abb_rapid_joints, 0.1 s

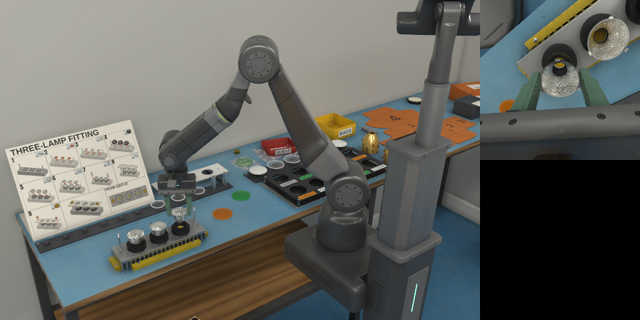R joints -53 41 90 0 49 84, 403 351 109, 0 0 -100, 51 86 0, 50. Torso joints 469. Base. Camera -808 946 975, 74 -50 -46, -56 -83 -1
MoveAbsJ [-53.3,41.1,89.7,-0.2,49.1,83.9], vmax, fine, tool0;
g_MoveTo 49.7;
Set_torso [469.0];
Set_base [0.0,0.0,0.0];

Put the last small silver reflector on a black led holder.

MoveAbsJ [-53.3,42.5,90.1,-0.2,47.5,83.9], vmax, fine, tool0;
g_MoveTo 47.7;
Set_base [-0.1,-0.1,0.0];
